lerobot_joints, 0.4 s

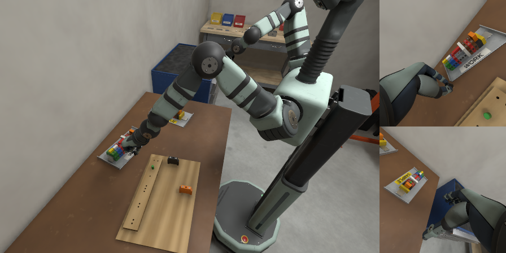R joints 150 19 54 123 55 -4 8, 461 -87 278, 0 0 -100, 100 0 0, 81, tips 13 -10 103, 18 89 104, 3 89 105, -11 90 102. L joints 135 20 -29 103 -15 7 -9, 513 454 124, 0 1 -100, -94 -33 0, 1, tips 13 -29 105, 13 -49 106, 6 -37 57, -8 -34 50. Torso joints 780. Base. Camera 72 726 718, 40 -62 -68, -82 -58 5
{"right_j1.pos": 149.9, "right_j2.pos": 18.9, "right_j3.pos": 53.9, "right_j4.pos": 122.7, "right_j5.pos": 55.1, "right_j6.pos": -4.1, "right_j7.pos": 8.1, "right_grip.pos": 100, "right_thumb_x.pos": 12.5, "right_thumb_y.pos": -10.3, "right_thumb_z.pos": 103.3, "right_index_x.pos": 17.8, "right_index_y.pos": 89.0, "right_index_z.pos": 104.3, "right_middle_x.pos": 3.3, "right_middle_y.pos": 89.5, "right_middle_z.pos": 105.3, "right_ring_x.pos": -10.5, "right_ring_y.pos": 89.9, "right_ring_z.pos": 102.2, "left_j1.pos": 135.5, "left_j2.pos": 19.7, "left_j3.pos": -29.2, "left_j4.pos": 102.6, "left_j5.pos": -14.8, "left_j6.pos": 7.2, "left_j7.pos": -9.1, "left_grip.pos": 2, "left_thumb_x.pos": 12.6, "left_thumb_y.pos": -28.8, "left_thumb_z.pos": 105.0, "left_index_x.pos": 13.3, "left_index_y.pos": -48.5, "left_index_z.pos": 105.6, "left_middle_x.pos": 5.5, "left_middle_y.pos": -36.7, "left_middle_z.pos": 56.5, "left_ring_x.pos": -8.1, "left_ring_y.pos": -34.5, "left_ring_z.pos": 49.9, "t1.pos": 779.9, "forward.pos": 0.0, "left.pos": 0.0, "turn_left.pos": 0.0}

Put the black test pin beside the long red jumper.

{"right_j1.pos": 150.0, "right_j2.pos": 18.8, "right_j3.pos": 53.9, "right_j4.pos": 122.7, "right_j5.pos": 55.2, "right_j6.pos": -4.1, "right_j7.pos": 8.1, "right_grip.pos": 100, "right_thumb_x.pos": 12.5, "right_thumb_y.pos": -10.2, "right_thumb_z.pos": 103.3, "right_index_x.pos": 17.8, "right_index_y.pos": 89.0, "right_index_z.pos": 104.3, "right_middle_x.pos": 3.3, "right_middle_y.pos": 89.5, "right_middle_z.pos": 105.3, "right_ring_x.pos": -10.6, "right_ring_y.pos": 89.9, "right_ring_z.pos": 102.2, "left_j1.pos": 126.1, "left_j2.pos": 19.6, "left_j3.pos": -22.8, "left_j4.pos": 79.0, "left_j5.pos": -15.9, "left_j6.pos": -6.9, "left_j7.pos": -7.2, "left_grip.pos": 0, "left_thumb_x.pos": 13.3, "left_thumb_y.pos": -34.8, "left_thumb_z.pos": 103.4, "left_index_x.pos": 14.2, "left_index_y.pos": -42.0, "left_index_z.pos": 103.6, "left_middle_x.pos": 5.5, "left_middle_y.pos": -36.7, "left_middle_z.pos": 56.9, "left_ring_x.pos": -8.1, "left_ring_y.pos": -34.5, "left_ring_z.pos": 50.8, "t1.pos": 779.9, "forward.pos": 0.1, "left.pos": 0.0, "turn_left.pos": 0.0}
